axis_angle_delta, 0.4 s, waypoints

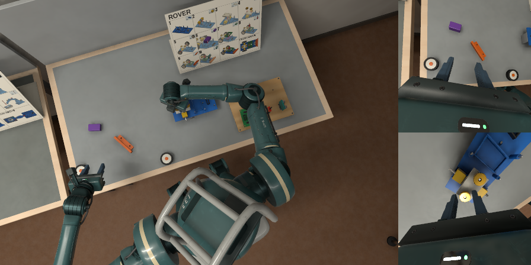R 483 -73 890, -1 0 -100, -80 -60 1, 34. L 402 332 973, 56 -25 -79, -41 -91 0, 50. Base. Camera 167 -7 2008, 15 -9 -99, -49 -87 0

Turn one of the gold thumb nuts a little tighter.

right position: -0.1 -0.5 1.7; rotation: 0.00 0.00 1.00 22.1; gripper: 3.8
left position: 0.0 0.0 0.0
base: 0.0 0.0 0.0
